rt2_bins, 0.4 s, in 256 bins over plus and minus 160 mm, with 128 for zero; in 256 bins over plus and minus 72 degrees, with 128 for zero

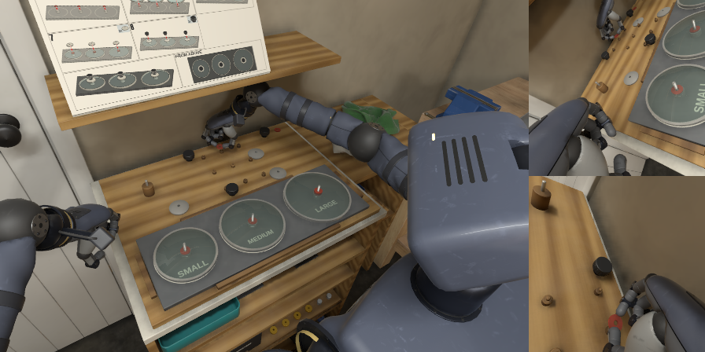R 735 -43 41, 0 0 -100, 73 69 0, 7, tips 18 31 107, 18 62 108, 6 44 66, -10 40 59, -21 40 53. L 471 333 121, 0 0 -100, -75 66 0, 14, tips 17 -27 106, 17 -68 108, 7 -43 74, -10 -40 66, -21 -39 60. Base. Camera 11 306 671, 59 -43 -68, -54 -84 5

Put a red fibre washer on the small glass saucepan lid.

0 67 177 136 128 128 128 255 128 128 128 128 128 128 128 129 125 128 129 127 128 129 127 128 128 128 128 128 128 217 128 128 128 128 128 128 128 128 128 128 128 128 128 128 128 128 128 128
